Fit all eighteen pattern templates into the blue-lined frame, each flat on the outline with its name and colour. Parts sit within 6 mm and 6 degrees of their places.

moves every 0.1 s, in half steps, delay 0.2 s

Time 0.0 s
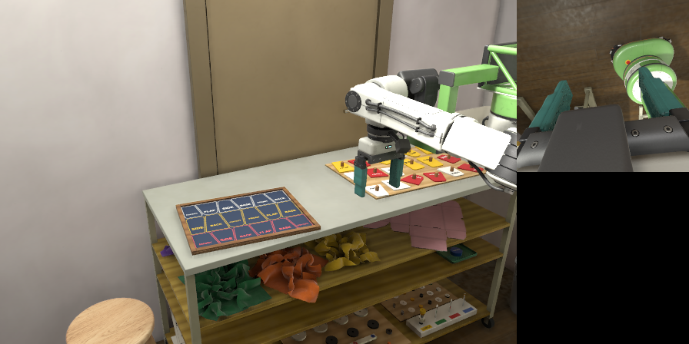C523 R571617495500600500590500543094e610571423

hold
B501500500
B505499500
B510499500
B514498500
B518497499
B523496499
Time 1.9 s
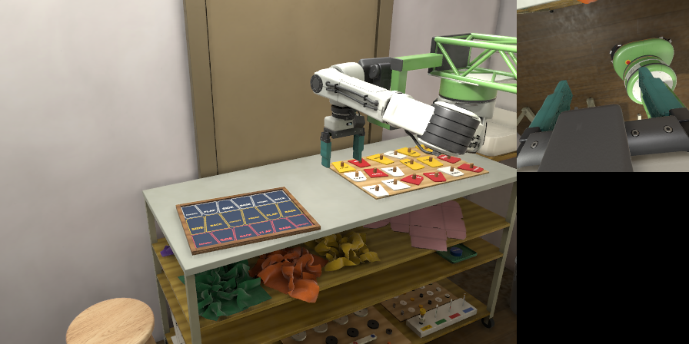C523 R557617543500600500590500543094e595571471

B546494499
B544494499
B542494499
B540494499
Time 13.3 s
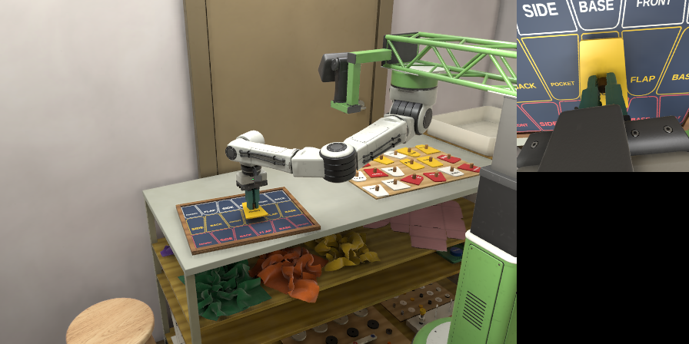C523 R493680596500600500591500542012e555617541

hold
R500498502
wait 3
R498510502
R496522503500498500500
R498524502
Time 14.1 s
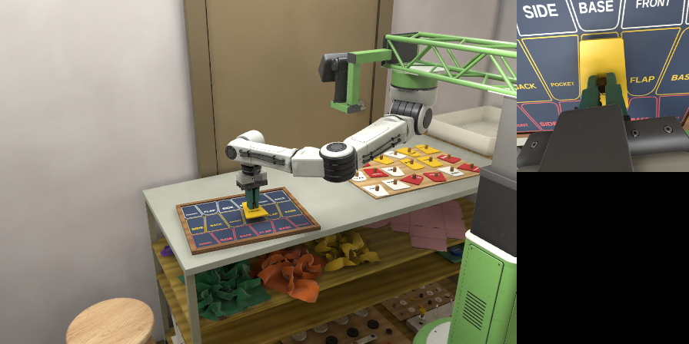C523 R493680596500600500591500542012e555617541

R500520500
R500512500
R500508500
hold
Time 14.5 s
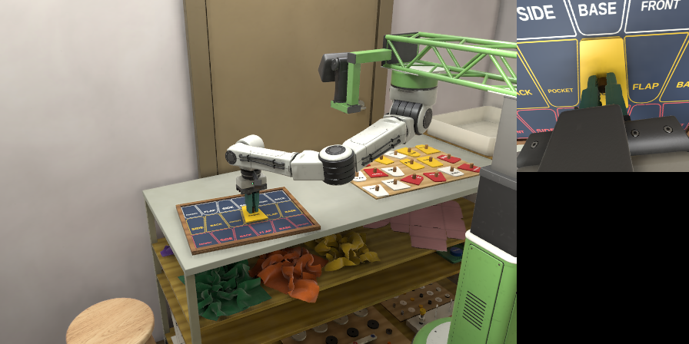C523 R493684597500600500590500543012e555620542

hold
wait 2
R500500502500500500521
hold
hold
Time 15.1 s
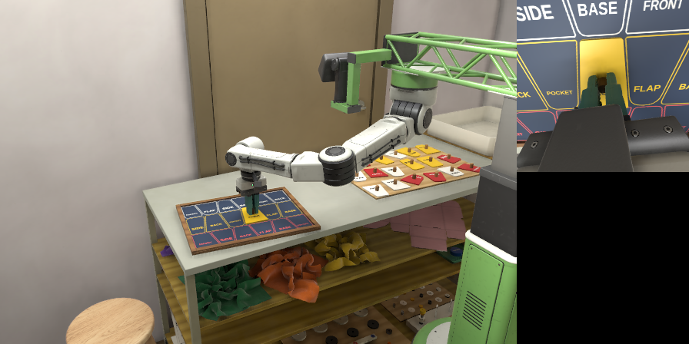C523 R493685597500600500590500543012e555620542

hold
hold
hold
hold
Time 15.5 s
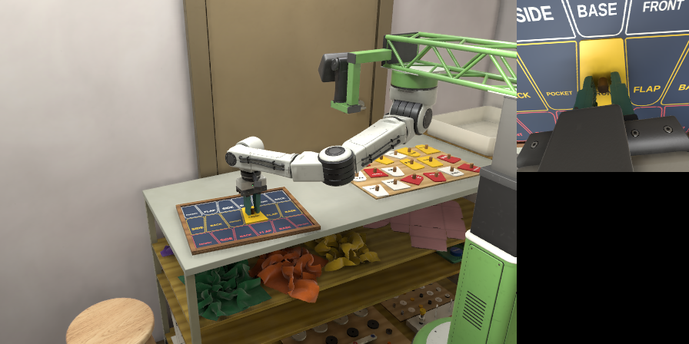C523 R493685597500600500590500543027e554620542

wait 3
R500488500
R502476500
R507462505
R516454514
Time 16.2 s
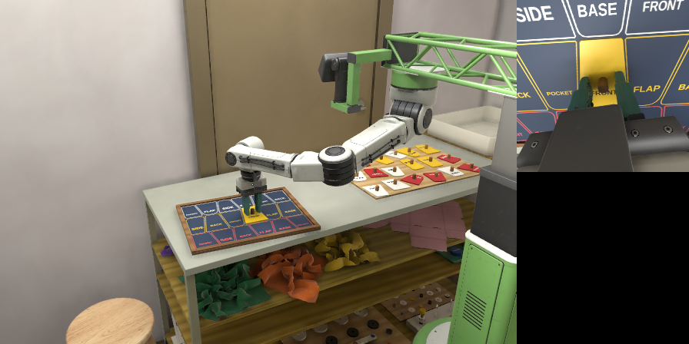C523 R493685597500600500590500543033e554620542

R536456535
R557464554e498482498
R571478568500502500500e494486503
R578490571
